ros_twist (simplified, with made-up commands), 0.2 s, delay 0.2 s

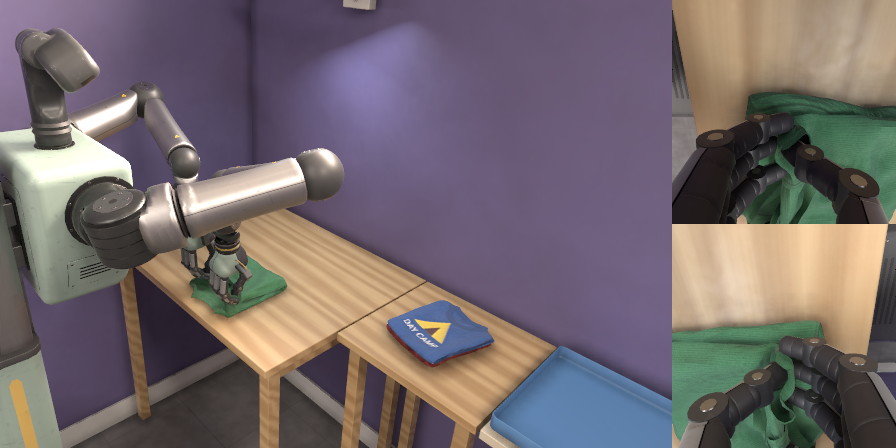R 384 -77 49, 12 9 -99, -99 1 -12, 0, tips 0 -6 143, 23 5 145, 0 12 146, -23 5 144. L 387 64 47, 11 -8 -99, 99 1 11, 0, tips 0 7 144, 23 -2 144, 0 -11 148, -23 -3 144. Base. Camera -227 -1024 788, 65 63 -43, 72 -69 6

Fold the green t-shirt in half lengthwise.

right_twist: {linear: {x: 0.000, y: 0.000, z: 0.000}, angular: {x: 0.00, y: 0.00, z: 0.00}}
right_gripper: {position: 0.000}
right_thumb: {thumb_x: 0.000, thumb_y: 0.000, thumb_z: 0.000}
right_index: {index_x: 0.000, index_y: 0.000, index_z: 0.000}
right_middle: {middle_x: 0.000, middle_y: 0.000, middle_z: 0.000}
right_ring: {ring_x: 0.000, ring_y: 0.000, ring_z: 0.000}
left_twist: {linear: {x: 0.000, y: 0.000, z: 0.000}, angular: {x: -0.01, y: -0.02, z: 0.00}}
left_gripper: {position: 0.001}
left_thumb: {thumb_x: 0.000, thumb_y: 0.000, thumb_z: 0.000}
left_index: {index_x: 0.000, index_y: 0.000, index_z: 0.000}
left_middle: {middle_x: 0.000, middle_y: 0.000, middle_z: 0.000}
left_ring: {ring_x: 0.000, ring_y: 0.000, ring_z: 0.000}
cmd_vel: {linear: {x: 0.000, y: 0.000}, angular: {z: 0.00}}
